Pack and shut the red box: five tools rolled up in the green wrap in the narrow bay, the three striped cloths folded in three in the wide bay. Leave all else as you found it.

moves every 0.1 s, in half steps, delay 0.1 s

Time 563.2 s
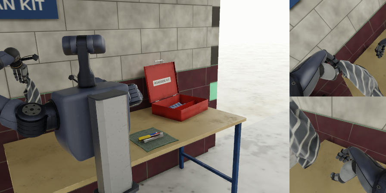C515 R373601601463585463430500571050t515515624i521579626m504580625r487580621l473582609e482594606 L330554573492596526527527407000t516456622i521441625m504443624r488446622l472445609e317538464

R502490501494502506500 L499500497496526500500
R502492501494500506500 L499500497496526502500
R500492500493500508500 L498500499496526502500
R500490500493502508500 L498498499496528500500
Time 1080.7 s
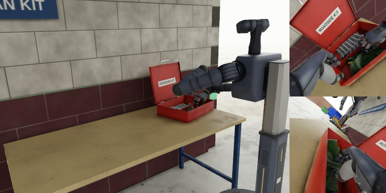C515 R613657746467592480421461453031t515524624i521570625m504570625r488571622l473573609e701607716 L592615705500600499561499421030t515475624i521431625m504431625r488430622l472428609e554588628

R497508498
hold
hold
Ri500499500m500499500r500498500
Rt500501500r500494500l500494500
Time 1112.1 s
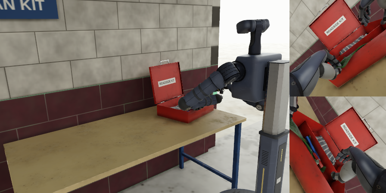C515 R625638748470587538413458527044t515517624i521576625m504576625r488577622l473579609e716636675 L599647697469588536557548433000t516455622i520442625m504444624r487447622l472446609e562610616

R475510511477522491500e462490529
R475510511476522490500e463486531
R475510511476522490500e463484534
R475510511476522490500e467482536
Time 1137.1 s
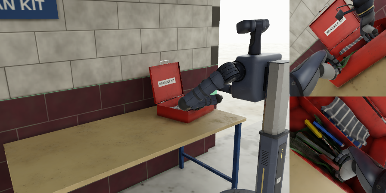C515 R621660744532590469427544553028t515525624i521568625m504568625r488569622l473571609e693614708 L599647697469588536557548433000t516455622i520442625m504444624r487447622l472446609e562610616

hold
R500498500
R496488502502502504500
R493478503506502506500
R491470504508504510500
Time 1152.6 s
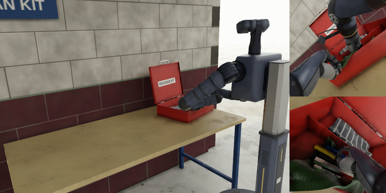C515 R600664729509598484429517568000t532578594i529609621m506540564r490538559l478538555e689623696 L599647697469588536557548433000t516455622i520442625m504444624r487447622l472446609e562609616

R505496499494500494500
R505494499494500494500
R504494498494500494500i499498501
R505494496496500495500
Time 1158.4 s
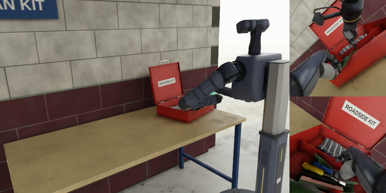C515 R596649737474597497429483568016t515525625i515568626m506543574r490540566l479539559e700625697 L599647697469588536557548433000t516455622i520442625m504444624r487447622l472446609e562609616

R500502500t500506499i500495499
R498512499t500499500i500501500
R498522499t500501500i500497499
R498530499i500502500
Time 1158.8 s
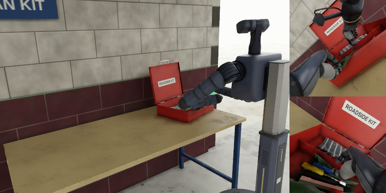C515 R595650737474597497429483568009t515529624i515563625m506543574r490540566l479539559e700625697 L599647697469588536557548433000t516455622i520442625m504444624r487447622l472446609e562609616

R497534498
R497534498502500501500
R498528499
R501520498
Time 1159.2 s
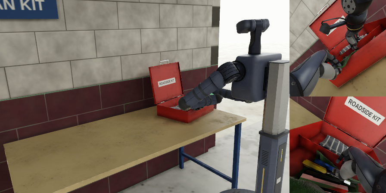C515 R595656737474597497429483568010t515528624i515564625m506543574r490540566l479539559e700626695 L599647697469588536557548433000t516455622i520442625m504444624r487447622l472446609e562609616

R499512497
R498506499
hold
hold
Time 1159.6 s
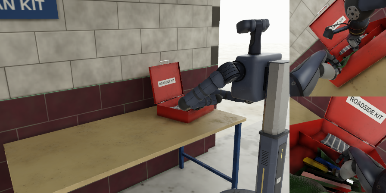C515 R595660736474597497429483568010t515528624i515564625m506543574r490540566l479539559e700627694 L599647697469588536557548433000t516455622i520442625m504444624r487447622l472446609e562609616

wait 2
R500500500
R500504500
R500508500
R501512498
R501512498
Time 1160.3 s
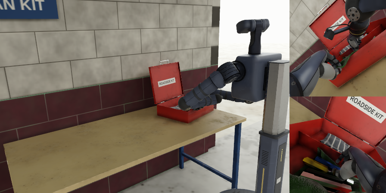C515 R594661736474596497429483568010t515528624i515564625m506543574r490540566l479539559e700627693 L599647697469588536557548433000t516455622i520442625m504444624r487447622l472446609e562609616

R500510500t500500501
R500512500
R500514500t499497501
R503514499t499495501
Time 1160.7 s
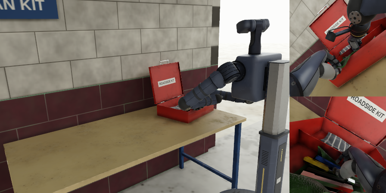C515 R594662736474596498429482568007t516532624i515564625m506543574r490540566l479539559e700627693 L599647697469588536557548433000t516455622i520442625m504444624r487447622l472446609e562609616

R503512499
Rt498492502
Rt498491502
Rt498491502
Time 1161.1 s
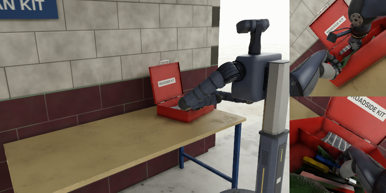C515 R594663737474596497429482568006t516533624i515564625m506543574r490540566l479539559e700627693 L599647697469588536557548433000t516455622i520442625m504444624r487447622l472446609e562609616

Rt498491501
hold
Rt499491501
hold
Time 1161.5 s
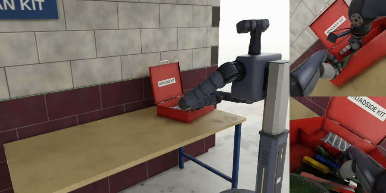C515 R594664737474596497429482568008t515530624i515564625m506543574r490540566l479539559e699627693 L599647697469588536557548433000t516455622i520442625m504444624r487447622l472446609e562609616

R504506498499500497500
R504506498496500495500t499491501
R504506498494500494500
R504506498496500495500
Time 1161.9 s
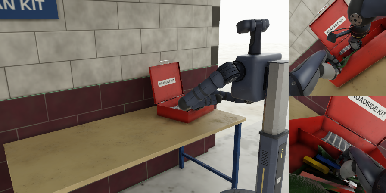C515 R594664737475597496429484568009t515530624i515564625m506543574r490540566l479539559e699627693 L599647697469588536557548433000t516455622i520442625m504444624r487447622l472446609e562609616

hold
Rt499491501
Rt500501501i500497501
Rt500503500
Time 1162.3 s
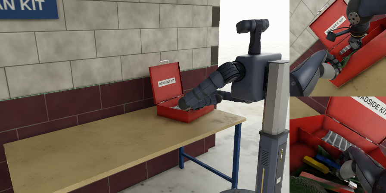C515 R594664737477597495428486568009t515530624i515564625m506543574r490540566l479539559e698626694 L599647697469588536557548433000t516455622i520442625m504444624r487447622l472446609e562609616

Rt500504500i500495500
Ri500495498
Rt500506498i501490497m500500498r500500499l500501499
Rm500500497r500500497l500501498
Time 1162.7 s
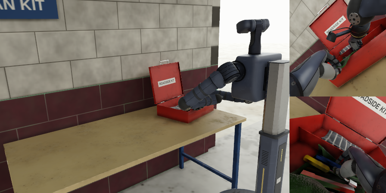C515 R595664736477597495428487568004t515534624i515562626m506543574r490540566l479539559e698626694 L599647697469588536557548433000t516455622i520442625m504444624r487447622l472446609e562609616

Rt500506498m500500497l500500498
Rm500500497l500500498
Rr500501499
hold
hold
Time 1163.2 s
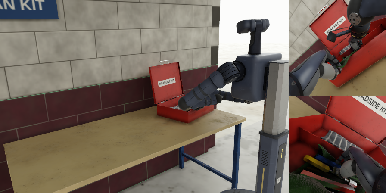C515 R595664736477597495428487568003t515534624i516560625m506544570r490541562l478539557e699626694 L599647697469588536557548433000t516455622i520442625m504444624r487447622l472446609e562609616

Rm500500499r500500499l501500499
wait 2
R500496500
R499490502
R501482503
R501478503
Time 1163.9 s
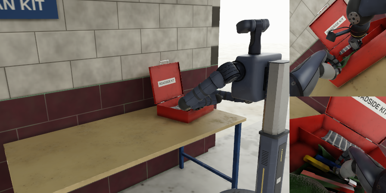C515 R595663736477597495428487568000t515535623i516557625m507544569r490541561l479539556e698626694 L599647697469588536557548433000t516455622i520442625m504444624r487447622l472446609e562609616

R502478501
R502478501t500503500i500498500m500500499r500500499l500501499
R504478500t500496502i499505502m500500505r500499505l500500504
R503486499t500500501i500501500m500500505r500499504l500499504
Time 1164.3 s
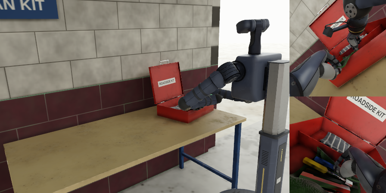C515 R595659737477597495428487568000t515540622i517553624m507544569r490541561l479540555e699626695 L599647697469588536557548433000t516455622i520442625m504444624r487447622l472446609e562609616

Rt500496501i499504501m500500502r500500503l500500502
Rm500500501r500500501l500500501
R500500500
Rt500493500i499507500
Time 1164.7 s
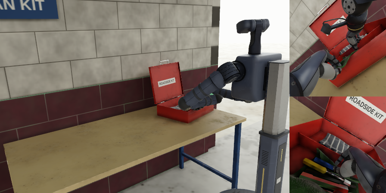C515 R596657737477597495428487568000t515536624i516557625m507544573r490540565l479539559e699625695 L599647697469588536557548433000t516455622i520442625m504444624r487447622l472446609e562609616

R500500500498500499500i499507500
hold
hold
hold
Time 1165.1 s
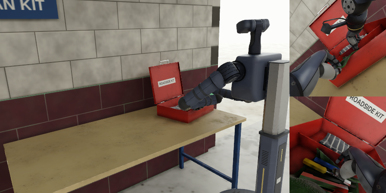C515 R596657737477597494428488569009t515530624i515564625m507544574r490540566l479539560e699625696 L599647697469588536557548433000t516455622i520442625m504444624r487447622l472446609e562609616

hold
R500502500
R498508499
R497510498
